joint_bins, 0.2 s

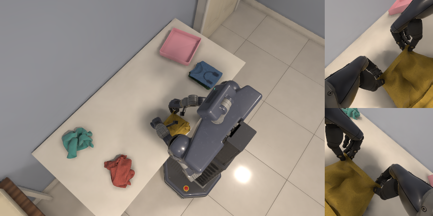R joints -73 -23 37 124 4 -69 30, 334 -71 60, -5 13 -99, 96 27 -2, 3, tips 16 33 124, 20 51 126, 4 50 126, -13 47 122, -27 49 109. L joints 11 -20 -25 124 4 -71 -7, 332 69 62, -6 -13 -99, -94 34 1, 4, tips 16 -33 125, 22 -51 126, 4 -52 126, -13 -47 121, -28 -49 109. Torso joints 601. Base. Camera -60 551 1747, 25 -32 -91, -75 -66 2

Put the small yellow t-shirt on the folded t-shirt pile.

127 122 126 140 123 131 134 0 128 128 128 128 128 128 128 128 128 128 128 128 128 128 128 127 123 130 139 130 132 124 0 128 128 128 128 128 128 128 128 128 128 128 128 128 128 128 128 128 128 128
